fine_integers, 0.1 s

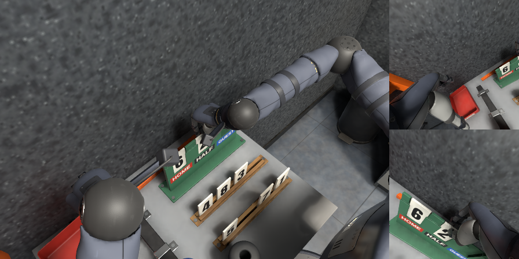R 571 -10 178, 10 3 -99, 100 0 10, 0, tips 15 37 124, 23 52 126, 6 52 125, -10 43 56, -22 42 51. L 470 317 390, 0 0 -100, -100 0 0, 96, tips 15 12 123, 21 -106 124, 4 -106 125, -13 -107 122, -28 -104 102. Camera 192 347 927, 44 -38 -81, -70 -71 -5
57067,-1028,17770,21786,21878,1371,0,1524,3721,12370,2295,5242,12555,587,5185,12500,-967,4323,5564,-2203,4192,5076,47037,31677,38951,22216,-22205,7,9600,1508,1202,12308,2108,-10566,12423,400,-10619,12530,-1252,-10691,12154,-2812,-10437,10222

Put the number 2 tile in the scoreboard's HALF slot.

57014,-1034,17710,21795,21879,1350,0,1523,4472,12121,2245,4842,12355,596,4837,12302,-976,4345,5555,-2170,4193,5070,47028,31681,38943,22229,-22191,4,9600,1508,1202,12308,2108,-10566,12424,400,-10619,12530,-1252,-10691,12154,-2812,-10437,10222
